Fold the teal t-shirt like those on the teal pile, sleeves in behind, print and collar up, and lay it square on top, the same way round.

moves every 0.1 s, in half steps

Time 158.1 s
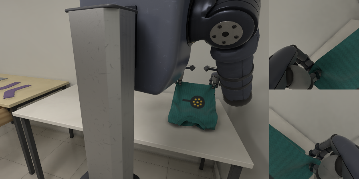C520 R632581490505597523522477595002t513542622i526557626m504561627r487552622l472553610e596552383 L580581505511597520453523415000t521454621i515438626m503443625r487448622l473445609e482538469

R503512517e511484514 L503510517
R504510516499500501500e517482511 L504510516499498501500
R507510510e513484510 L504510513499498501500
R504504507499500501500m501484493 L504506507499500501500
hold
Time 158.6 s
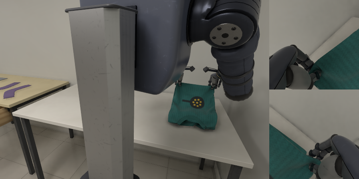C520 R633584493504598521522479595002t513542622i526557626m504561627r487552622l472553610e598548386 L581584509510598518453521414000t521454621i515438626m503443625r487448622l473445609e484538469

hold
hold
hold
hold
R501500499
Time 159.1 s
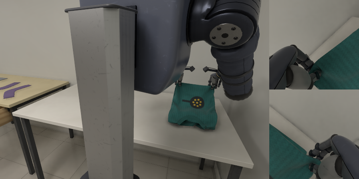C520 R633584493504598521522479595002t513542622i526557626m504561627r487552622l472553610e598548386 L581584509509598518453521414000t521454621i515438626m503443625r487448622l473445609e484538469

hold
R501498499
hold
hold
hold
R500500500
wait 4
R497498497 L497498497 B501500500
R497500494 L497498494 B502500500
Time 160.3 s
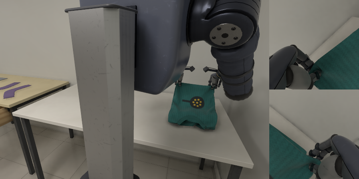C520 R633583493504598521522479595002t513542622i526557626m504561627r487552622l472553610e598548386 L581584508509598518453521414000t521454621i515438626m503443625r487448622l473445609e484538469

R497500491 L496500493 B504500500
R497500491 L496500493 B505500500
R494500491 L494500491 B506500500
R492502489 L493500490 B507500499
R492500486 L490500487e489500506 B508500499
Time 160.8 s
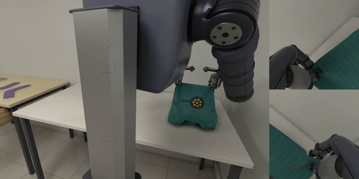C520 R633584493505598521522479595002t513542622i526557626m504561627r487552622l472553610e600550386 L581584508509598518453521414000t521454621i515438626m503443625r487448622l473445609e484539471

R490498484 L490500484 B509500500
R489500483 L489500483 B510500500
R489500483 L487500481 B510500500
R489500480 L486500480 B511500500
R486500477 L486500477 B513500500
